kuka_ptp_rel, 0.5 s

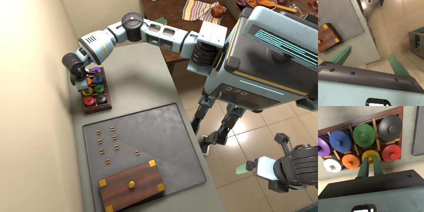R joints 115 99 -106 71 -88 81 -153, 271 -754 84, 0 0 -100, 81 58 0, 14. L joints 125 10 -76 76 -77 110 -109, 480 21 355, 0 -1 -100, 0 100 -1, 110. Torso joints 470. Base. Camera 656 -293 946, -45 -8 -89, -32 94 8

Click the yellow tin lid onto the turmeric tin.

R: PTP_REL {A1 -0.34, A2 0.08, A3 -0.11, A4 -0.10, A5 0.20, A6 -0.36, A7 -0.22}
R: GRIP(23.9)
L: PTP_REL {A1 -0.12, A2 -0.07, A3 -0.08, A4 -0.10, A5 -0.04, A6 -0.06, A7 -0.06}
